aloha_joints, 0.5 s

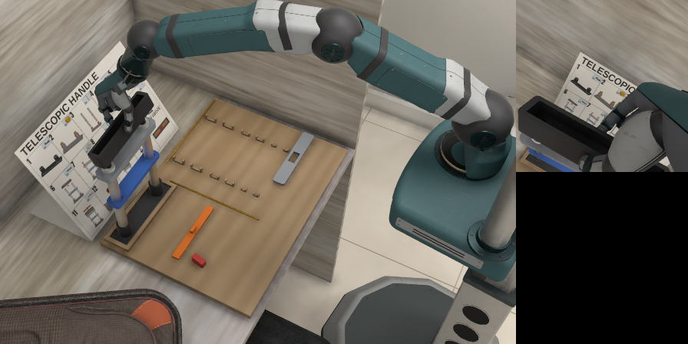R joints -25 55 51 48 27, 710 333 360, -24 19 -95, 97 6 -23, 17, tips 15 24 124, 15 68 126, 6 45 63. Torso joints 745. Base. Camera -82 989 1456, 34 -51 -79, -83 -56 1
[-0.434, 0.956, 0.893, 0.845, 0.465, 0.18, 0.015, 0.024, 0.124, 0.015, 0.068, 0.126, 0.006, 0.045, 0.063, 0.745, 0.000, 0.000, 0.000]

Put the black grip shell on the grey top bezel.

[-0.435, 1.019, 0.789, 0.903, 0.355, 0.02, 0.016, 0.039, 0.120, 0.017, 0.052, 0.121, 0.006, 0.045, 0.063, 0.745, 0.000, 0.000, 0.000]
